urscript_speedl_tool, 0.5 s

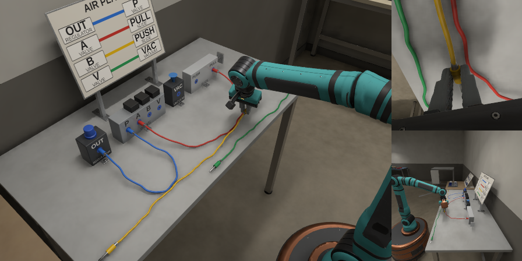R 191 794 949, 15 95 27, -87 0 49, 13. Camera 1697, 0 69 72, 100 1 0

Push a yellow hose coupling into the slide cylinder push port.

speedl(in_tool([-0.039, 0.074, -0.058, -0.21, 0.00, -0.66]), a=5)
rq_move(254)
